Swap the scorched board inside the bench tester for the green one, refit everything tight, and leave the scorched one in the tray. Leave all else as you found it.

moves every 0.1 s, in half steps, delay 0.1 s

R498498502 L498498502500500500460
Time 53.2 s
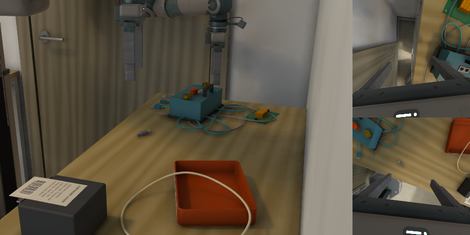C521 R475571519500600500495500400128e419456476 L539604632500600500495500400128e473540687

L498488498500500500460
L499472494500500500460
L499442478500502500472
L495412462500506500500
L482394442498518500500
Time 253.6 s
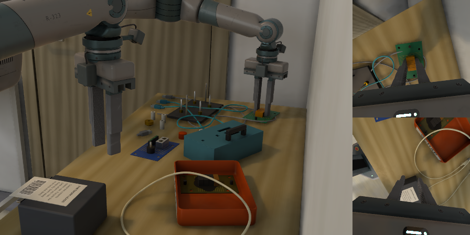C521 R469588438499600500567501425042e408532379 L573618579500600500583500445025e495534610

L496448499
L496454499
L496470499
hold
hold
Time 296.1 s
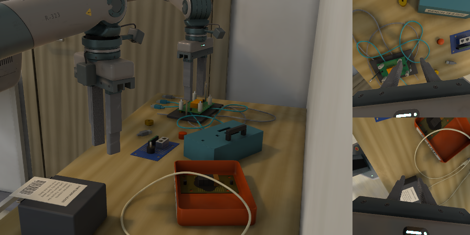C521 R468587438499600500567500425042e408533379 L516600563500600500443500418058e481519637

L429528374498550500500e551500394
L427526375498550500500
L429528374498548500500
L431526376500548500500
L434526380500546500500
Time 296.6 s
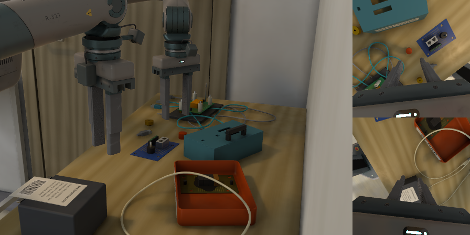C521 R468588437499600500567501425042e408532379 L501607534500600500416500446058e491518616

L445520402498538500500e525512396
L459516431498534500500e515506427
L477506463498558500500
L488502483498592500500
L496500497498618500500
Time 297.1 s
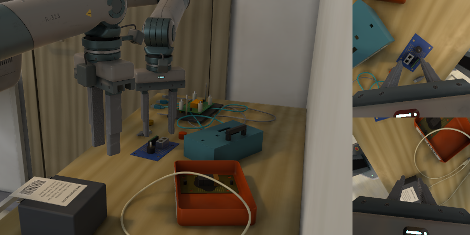C521 R468588437499600500567501425042e408532379 L491611515500600501403500475058e496520596

L498500500500622500500e502508498
L500498502500588500500
L500498500500548500500
hold
L498498500
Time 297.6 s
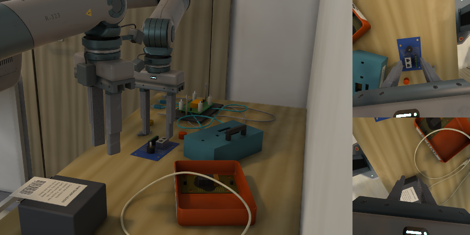C521 R468588437499600500567501425042e408532379 L490611514500600500410500544058e497521596

hold
hold
L498498502
hold
L499498504
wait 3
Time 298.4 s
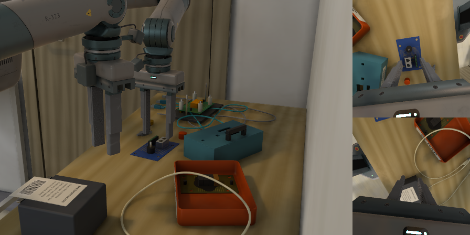C521 R468588437499600500567501425042e408532379 L490611514500600500411500545058e497521596

L500514502
L500528502
L498540502
L498538500
L498528500
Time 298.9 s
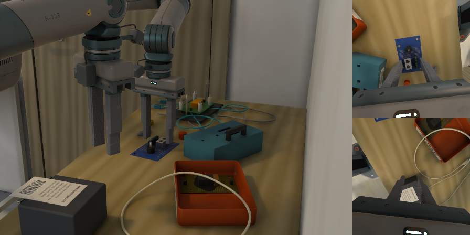C521 R468588437499600500567501425042e408532379 L491616514500600500411500545058e497524596

hold
hold
L498500502500500500495
hold
L498498502500500500495
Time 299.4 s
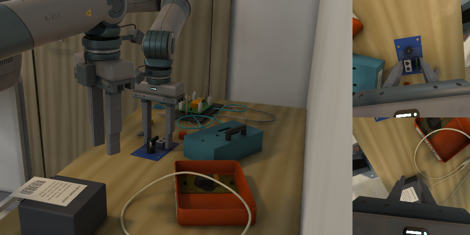C521 R468588437499600500567501425042e408532379 L491619514500600500411500545053e497526595

hold
L498498500500500500495
L498498500
L498498500500500500495
hold
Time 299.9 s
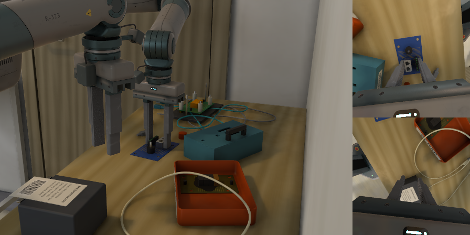C521 R468588437499600500567501425042e408532379 L491619514500600500411500545043e497526595

L498498500500500500495
hold
L498498500500500500495
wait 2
L499484504
L501466510500500498504
L513446535
L525434565e483464567
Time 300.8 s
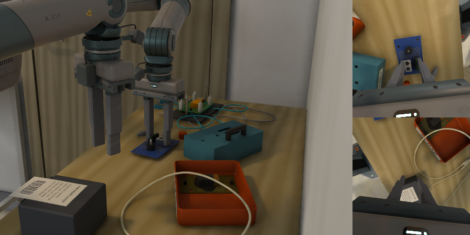C521 R468588437499600500567501425042e408532379 L491616515500600500411500545040e497525596

L536430592500500500500e474464594
L540430608e466466609
L543432611e462474606
L543432611e457478604
L543432611e455482599
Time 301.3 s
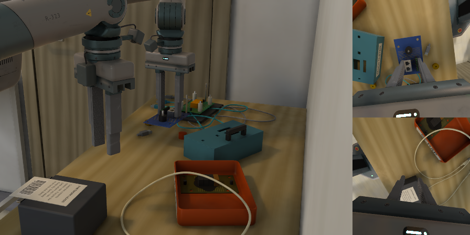C521 R468588437499600500567501425042e408532379 L498603532500600500411500545040e491518615

L543436613e452488595
L544446617e450498593
L546460619e449504587
L549478623e450514581
L549494625e451520575
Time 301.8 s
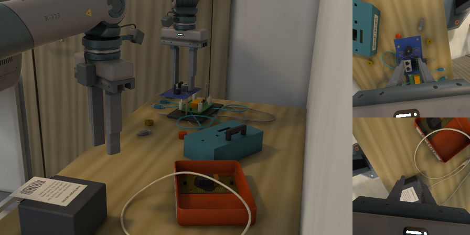C521 R468588437499600500567501425042e408532379 L509591559500600499411500545040e480516637

L549506627e453526569
L549516623e456526560
L543532611
L537544594
L522550562
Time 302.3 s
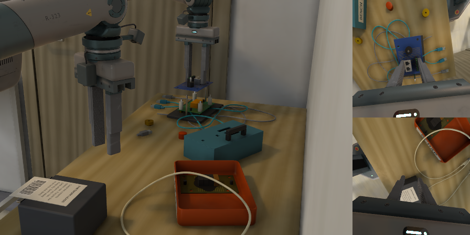C521 R468588438499600500567501425042e408533379 L518593582500600500411500545040e470521652

L510546531
L501532508
hold
hold
hold
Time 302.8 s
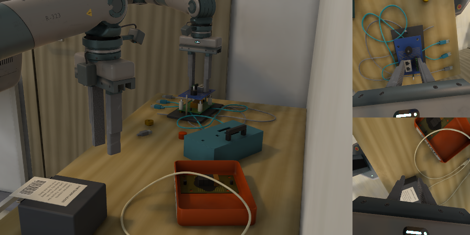C521 R469588438499600500567501425042e408533379 L521602590500600500411500545040e467525656

hold
hold
hold
L497496496
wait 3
L498496498
hold
hold
L496500499
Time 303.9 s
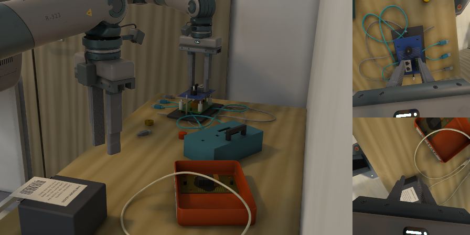C521 R469588438499600500567501425042e408533379 L521602590500600500411500545040e468525655

L496504501
L496510501
L496512501
L498514498
L498514498
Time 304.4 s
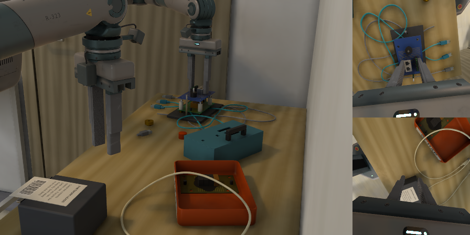C521 R469588438499600500567501425042e408533379 L521604590500600500411500545040e468526655

L498512498
L496510499
hold
hold
L498498500
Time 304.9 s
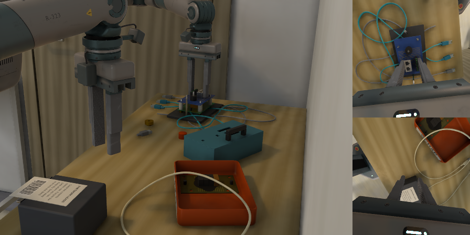C521 R469588438499600500567501425042e408533379 L521606590500600500411500545040e468527655

hold
hold
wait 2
L498498498500500500517
hold
hold
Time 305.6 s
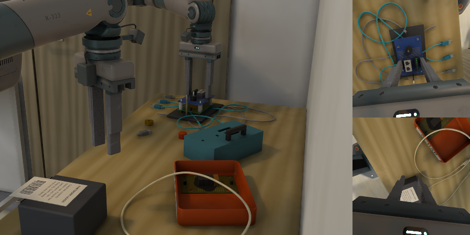C521 R469588438499600500567501425042e408533379 L521607590500600500411500545058e468527655

hold
L498488500
L498474500
L500454486500502500500
L505436459500504500500e524466469
L512434424500510500495
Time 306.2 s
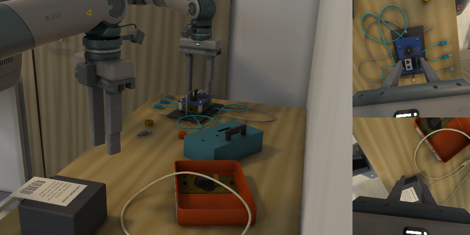C521 R469588438499600500567501425042e408533379 L521603589500600500411500545057e468526655

L518446395502512500500
L524466374502516500495
L524482364500516500500
L524492362500518500495e569482384
L524496362498516498500e565484378
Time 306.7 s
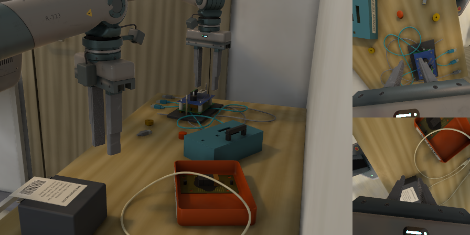C521 R469588437499600500567501425042e408533379 L526594566499600501416499554042e479519639

L524496360498518498495
L524498362500516498500
L526498361500518498495
L526498361500516498500e542500361
L526498361498516498494e536502358
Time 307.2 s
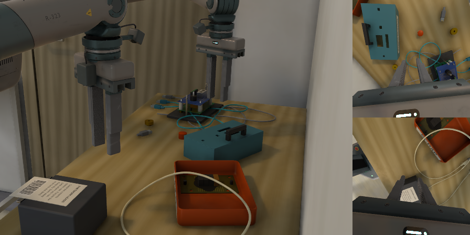C521 R468588437499600500567500425042e408532379 L532594537500600501423499564032e492517614

L524498362498516500500e528506357
L524500364498518498500e520510358
L525504368500518498500
L521508384500514498500
L516508411500510498500
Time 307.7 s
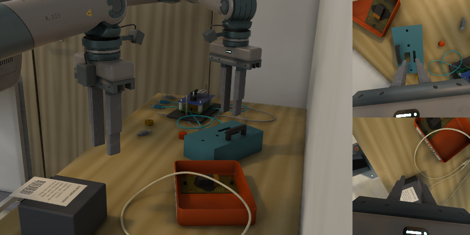C521 R468588437499600500567501425042e408532379 L538594510499600501431499572026e497517585

L509506444498506498500
L505504475498504498500
L501500494
hold
hold
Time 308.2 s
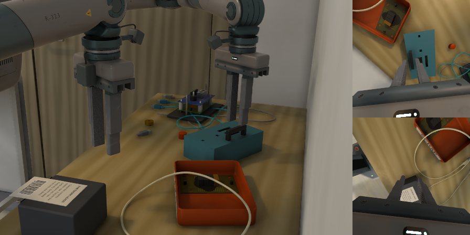C521 R468588437499600500567501425042e408532379 L540596498500600500435500576026e497520572

hold
hold
hold
L499498504
hold
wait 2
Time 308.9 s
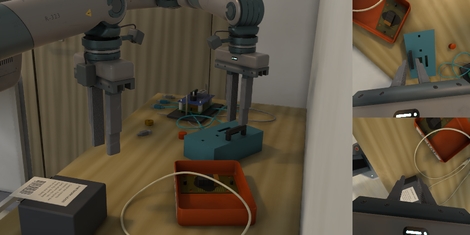C521 R468588437499600500567501425042e408532379 L540596498500600500435500576026e497520572

L496516503
L496532503
L497544504
L499544504
L498530502
L498514502
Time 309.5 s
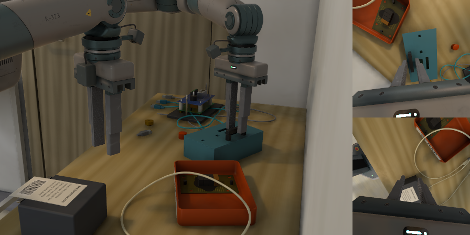C521 R468588437499600500567501425042e408532379 L540601498500600500435500576026e498524572

hold
L498500502500500500473
hold
hold
hold
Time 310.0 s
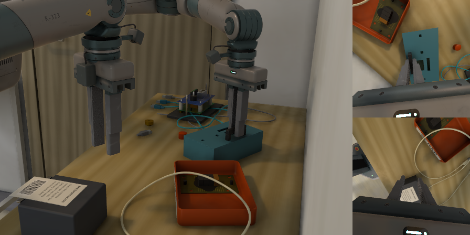C521 R468588437499600500567501425042e408532379 L540604498500600500435500576010e498525572

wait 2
L498484502e499490490
L495466511
L489446540500496500500
L481434573500490500500
L475430602500486500500
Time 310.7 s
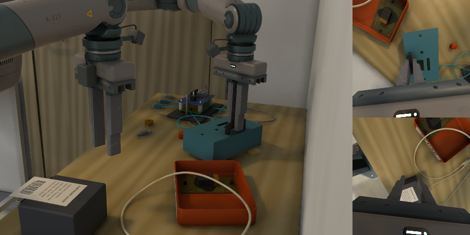C521 R469588437499600500567501425042e408532379 L539599501500600500434500575010e498522575

L471432617500484500500e488460610
L470436623500484502500e481460615
L470438625502484502500e476464612
L470438623502484502500e472470609
L468438623502484502500e468476607
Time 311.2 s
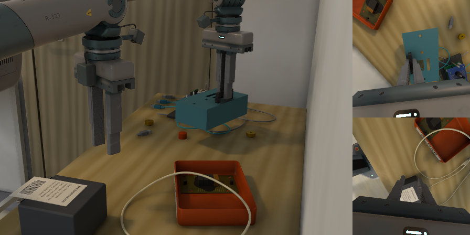C521 R468588437499600500567501425042e408532379 L534586526501600500426501567010e495513599

L468440623500484502500e462480608
L468444627500484502500e458486606
L469458629500484502500e454494607
L467474633502484502500e450506608
L467490633502482502500e446516608
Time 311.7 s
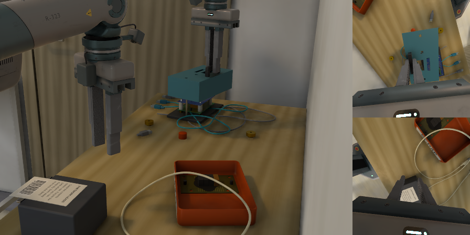C521 R468588437499600500567501425042e408532379 L528576549501600500419501559010e486509624

L467502633502482502500e443526604
L467508631500484502500e440528599
L468510623500486502500e439530591
L473508600500488502500e451526569
L481504571502490500500e466518545
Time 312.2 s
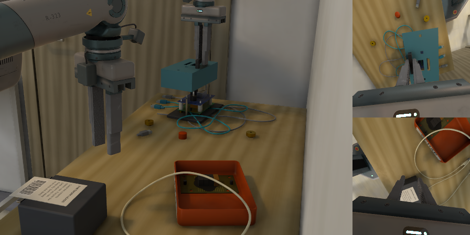C521 R469588438499600500567501425042e408532379 L522577577500600500413500549010e473514647

L487502538
L492498515
hold
L498494500500500502500
hold
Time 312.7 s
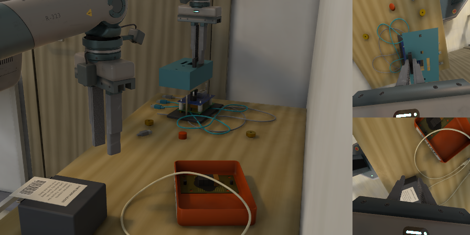C521 R469588437499600500567501425042e408532379 L520578586501600500411500545010e467516654

hold
L496496499
hold
L497496496
L507496493
L518498485
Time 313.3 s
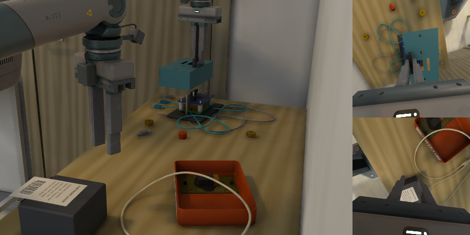C521 R469588438499600500567501425042e408532379 L520578586500600500411500545010e467517654

L537508475
L546524468
L539548475
L522568485e523518477
L505572495e513524490
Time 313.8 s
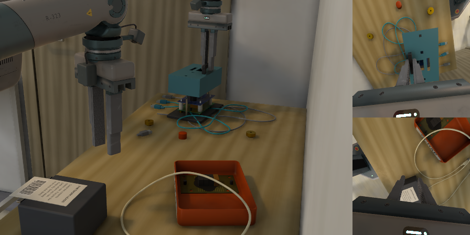C521 R469588437499600500567501425042e408532379 L527582582500600500411500545010e473517648

L496566501e507518495
L496546501e507516495
L496530501
L498516498
L496512499
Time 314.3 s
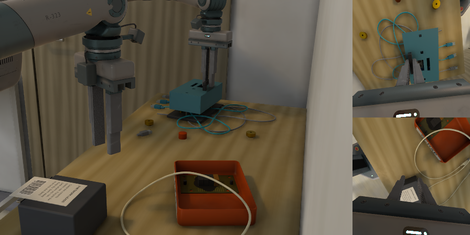C521 R469588438499600500567501425042e408532379 L528596582500600500411500545010e474521647

L496510499
L496510499
hold
hold
hold
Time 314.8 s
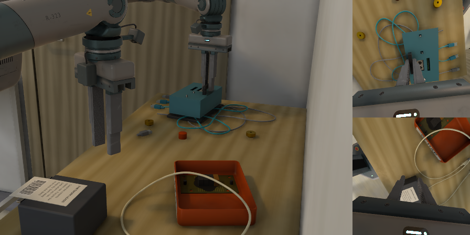C521 R469588438499600500567501425042e408532379 L528599581500600500411500545010e474522647

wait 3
L496494497
hold
hold
L497494496
L498498498
L498502498
L496508499
hold
L496502499
